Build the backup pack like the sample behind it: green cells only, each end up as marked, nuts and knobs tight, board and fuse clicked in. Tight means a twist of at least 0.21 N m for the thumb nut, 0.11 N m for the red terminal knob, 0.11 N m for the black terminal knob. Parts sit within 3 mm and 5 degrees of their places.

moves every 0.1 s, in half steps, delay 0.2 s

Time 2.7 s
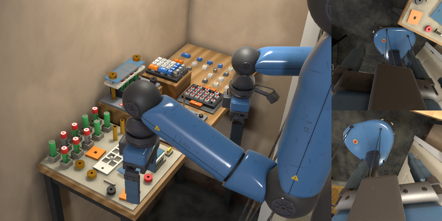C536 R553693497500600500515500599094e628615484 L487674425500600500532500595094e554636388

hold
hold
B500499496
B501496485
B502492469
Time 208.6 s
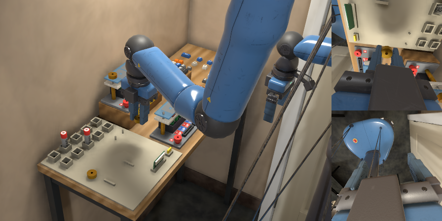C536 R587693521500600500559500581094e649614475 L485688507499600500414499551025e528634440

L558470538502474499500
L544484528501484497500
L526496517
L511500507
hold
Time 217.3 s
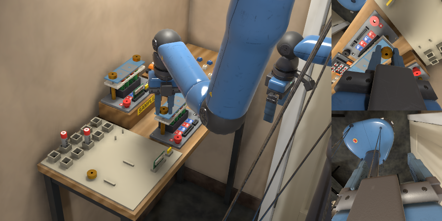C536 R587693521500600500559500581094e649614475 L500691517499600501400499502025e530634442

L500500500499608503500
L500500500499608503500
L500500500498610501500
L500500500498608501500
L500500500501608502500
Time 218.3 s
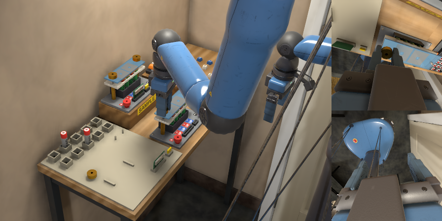C536 R587693521500600500559500581094e649614475 L500691517500600501549499587025e530634442

L500500500498608501500
L500500500498608501500
L500500500499608503500
L500500500499608503500
L500500500499610503500
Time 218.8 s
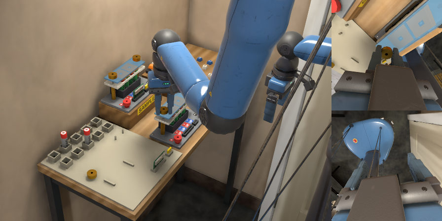C536 R587693521500600500559500581094e649614475 L500691517500600501600500491025e530634442

L500500500499610503500
L500500500499608503500
L500500500501608502500
L500500500501608502500
L500500500499608503500
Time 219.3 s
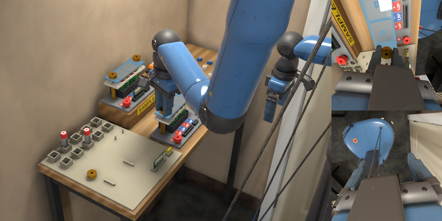C536 R587693521500600500559500581094e649614475 L500691517500600501542501409025e530634442

L500500500499610503500
L500500500500610500510
L500500500500608500500
L500500500499600503500
L500500500499562503500
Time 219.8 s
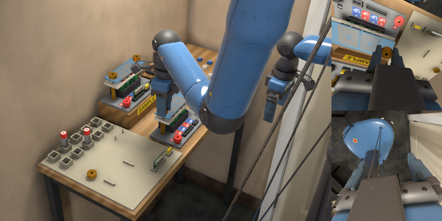C536 R587693521500600500559500581094e649614475 L500691517500600501443501418025e530634442

L500500500500514500500
L500498500502458499500
L500498500502412499500
L500500500499394498500
L500500500499392498500
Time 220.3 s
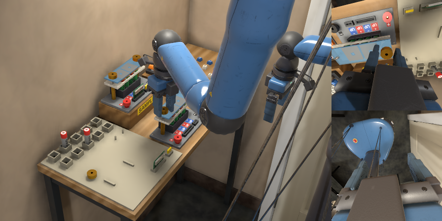C536 R587693521500600500559500581094e649614475 L501691517499600502432501427035e530634442

L500500500502392499500
L500500500502392499500
L500498500502390499500
L500498500499392498500
L499500498499392498500
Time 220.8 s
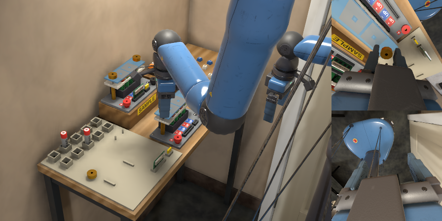C536 R587693521500600500559500581094e649614475 L500691517499600501529502404035e530634442

L500500500502392499500
L500500500502392499500
L500498500502390499500
L500498500501392497500
L502500499501392497500
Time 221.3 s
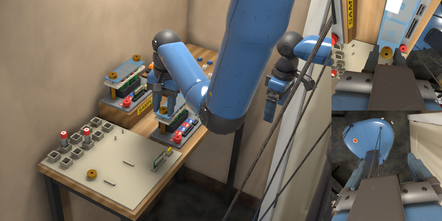C536 R587693521500600500559500581094e649614475 L500691517499600501597501477035e530634442

L500500500500392500500
L500500500500392500500
L500500500501392497500
L500500500501392497500
L500498500502392499500
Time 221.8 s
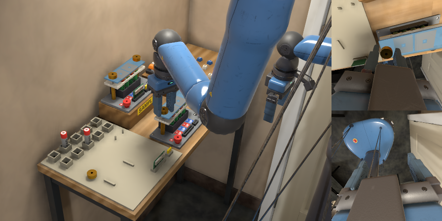C536 R587693521500600500559500581094e649614475 L500691517499600501577500564035e530634442

L500498500502390499500
L500500500502392499500
L500500500499392498500
L500500500499392498500
L500498500502392499500
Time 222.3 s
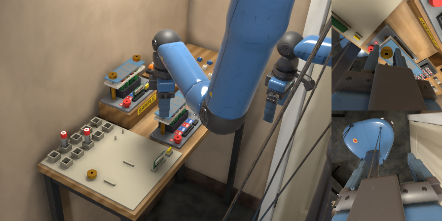C536 R587693521500600500559500581094e649614475 L500691517499600501473499596035e530634442

L500498500502392499500
L500500500502390499487
L500500500502390499500
L502500499499400498500
L500500500499438498500
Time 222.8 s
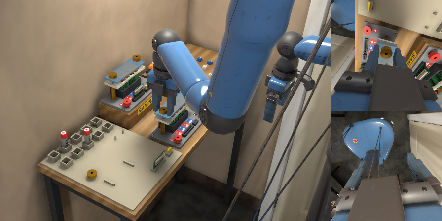C536 R587693521500600500559500581094e649614475 L500691517499600501403499525035e530634442

hold
hold
hold
L500500500501546502500
L500500500501592502500
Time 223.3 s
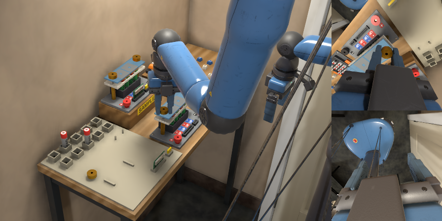C536 R587693521500600500559500581094e649614475 L500691517500600501401500487025e530634442

L500500500498608501500
L500500500499608503500
L500500500499608503500
L500500500499608503500
L500500500500610500500
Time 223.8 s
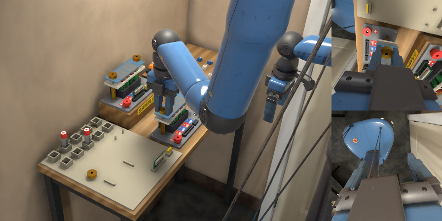C536 R587693521500600500559500581094e649614475 L500691517500600501419499559025e530634442

L500500500500608500500
L500500500499608503500
L500500500499608503500
L500500500498608501500
L500500500498608501500
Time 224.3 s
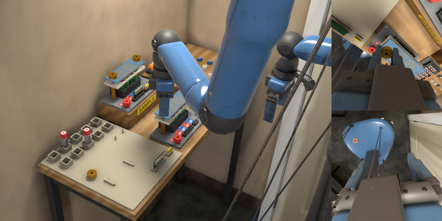C536 R587693521500600500559500581094e649614475 L500691517499600501520499598025e530634442

L500500500499610503500
L500500500499610503500
L500500500498608501500
L500500500498608501500
L500500500499608503500
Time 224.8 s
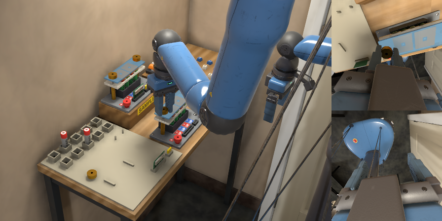C536 R587693521500600500559500581094e649614475 L500691517499600501595500532025e530634442

L500500500499608503500
L500500500499608503500
L500500500499608503500
L500500500499608503500
L500500500499610503500
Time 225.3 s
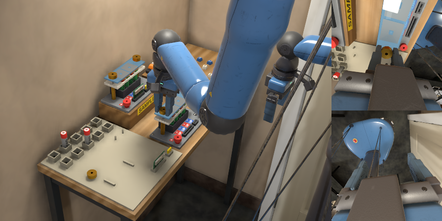C536 R587693521500600500559500581094e649614475 L500691517500600501576501435025e530634442

L500500500499610503500
L500500500499608503500
L500500500498608501500
L500500500498608501510
L500500500500608500500
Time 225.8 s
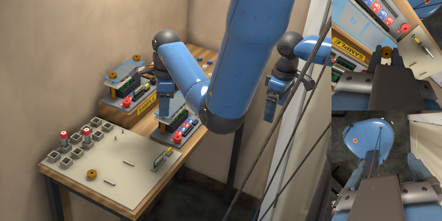C536 R587693521500600500559500581094e649614475 L500691517499600501482501402025e530634442

L500500500500602500500
L500500500499564503500
L500500500501514502500
L500500500500456500500
L500498500499412498500
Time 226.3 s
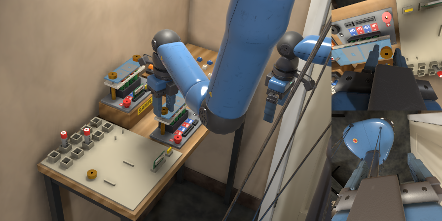C536 R587693521500600500559500581094e649614475 L500691517499600501417500444035e530634442

L500498500502394499500
L500500500502392499500
L500500500501392497500
L500498500501392497500
L500500500500390500500
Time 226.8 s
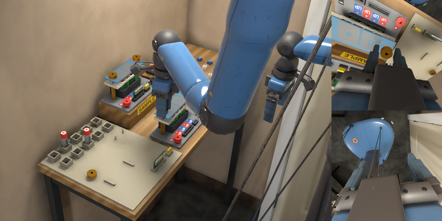C536 R587693521500600500559500581094e649614475 L500691517499600501488501401035e530634442

L500500500500390500500
L500498500502392499500
L499498498501392497500
L500500500501392497500
L500500500500392500500
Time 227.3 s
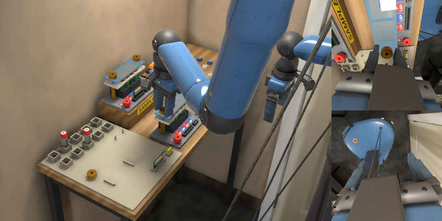C536 R587693521500600500559500581094e649614475 L500691517499600501580502440035e530634442

L502500499500392500500
L500500500501392497500
L500500500501392497500
L500498500502390499500
L500498500502392499500
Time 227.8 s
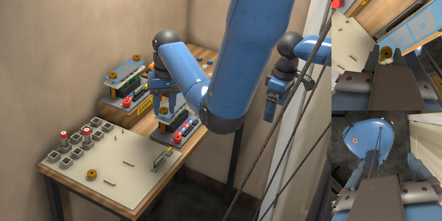C536 R587693521500600500559500581094e649614475 L500691517499600501596500528035e530634442

L500500500501392497500
L500500500499392498500
L500500500500392500500
L500500500502392499500
L500498500502390499500
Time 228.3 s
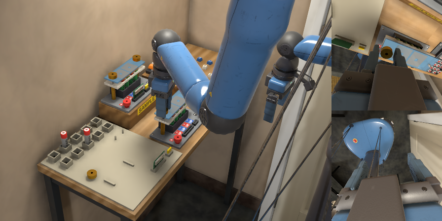C536 R587693521500600500559500581094e649614475 L500691517499600501514499599035e530634442

L500498500502390499500
L500500500502392499500
L502500499501392497500
L500500500501392497487
L500498500500392500500
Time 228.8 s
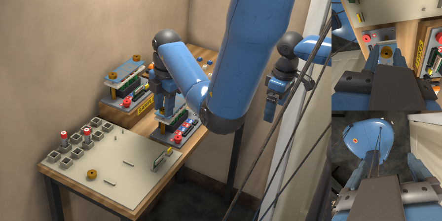C536 R587693521500600500559500581094e649614475 L500691517499600501428498570035e530634442

L500498500500398500500
L500500500500438500500
L500500500500480500500
hold
hold
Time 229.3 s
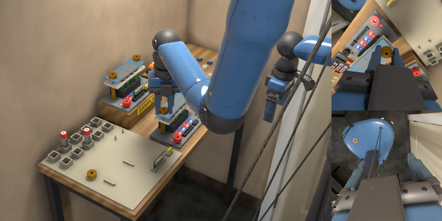C536 R587693521500600500559500581094e649614475 L500690517499600501401499487026e530634442

L500500500500546500500
L500500500500592500500
L500500500500608500500
L500500500498608501500
L500500500499608503500
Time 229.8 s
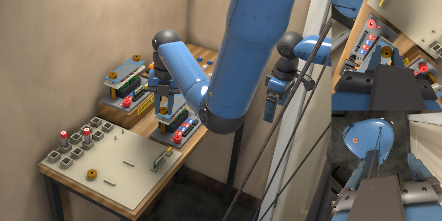C536 R587693521500600500559500581094e649614475 L500691517500600501405499531026e530634442

L500500500499608503500
L500500500500608500500
L500500500500610500500
L500500500499608503500
L500500500499608503500
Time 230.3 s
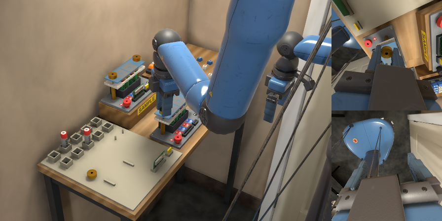C536 R587693521500600500559500581094e649614475 L501691517500600501479499598026e530634442

L500500500498608501500
L500500500498608501500
L500500500498608501500
L500500500498610501500
L500500500499610503500
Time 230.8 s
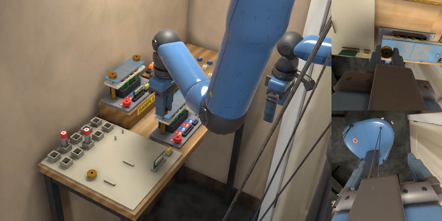C536 R587693521500600500559500581094e649614475 L500691517499600501573500568026e530634442

L500500500499608503500
L500500500499608503500
L500500500498608501500
L500500500498608501500
L500500500501608502500
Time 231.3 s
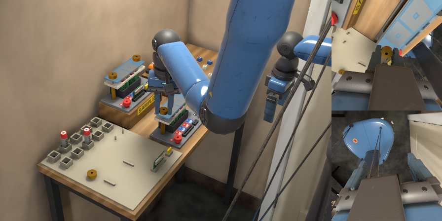C536 R587693521500600500559500581094e649614475 L500691517499600501596501471026e530634442

L500500500501610502500
L500500500499610503500
L500500500499608503500
L500500500500608500500
L500500500500608500500
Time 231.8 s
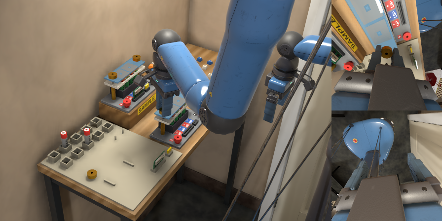C536 R587693521500600500559500581094e649614475 L500691517499600501523501403026e530634442

L500500500498608501510
L500500500499610503509
L500500500501602502500
L500500500500562500500
hold
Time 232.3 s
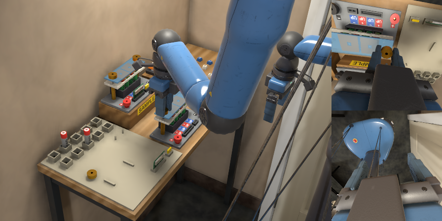C536 R587693521500600500559500581094e649614475 L500691517499600501435500424027e530634442

L500500500500502500500
hold
hold
hold
L500486500
L498474497500494500500
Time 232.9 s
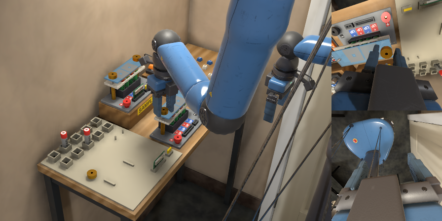C536 R587693521500600500559500581094e649614475 L500691517500600501417500444035e530634442

L483476482500466500500
L465484467500436500500
L459494461499420498500
L460504463499414498500
L464508465500412500500
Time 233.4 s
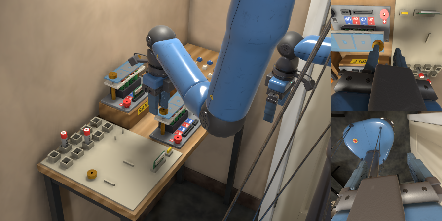C536 R587693521500600500559500581094e649614475 L495686512499600501440501420035e530634440

L466510469500412500500
L470510471500412500500
L470508471500412500500
L471508473500414500500
L471508473500412500500
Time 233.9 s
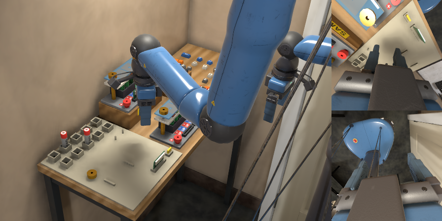C536 R587693521500600500559500581094e649614475 L485689502499600501528501404035e530635435

L474508474499412498500
L474508474499412498500
L472508475500412500500
L472508475500412500500
L474508474500414500500
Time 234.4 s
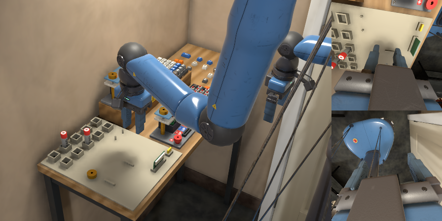C536 R587693521500600500559500581094e649614475 L477691495500600501591500458035e529635433

L474508474500414500500
L474508474500412500500
L472508475500412500500
L471508473500412500500
L470508471500412500500
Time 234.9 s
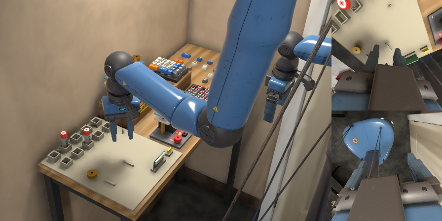C536 R587693521500600500559500581094e649614475 L469694487500600501592500540035e528635432

L469508469500414500500
L466510469499414498500
L462512466499412498500
L460514463500416500500
L458520459498428501500
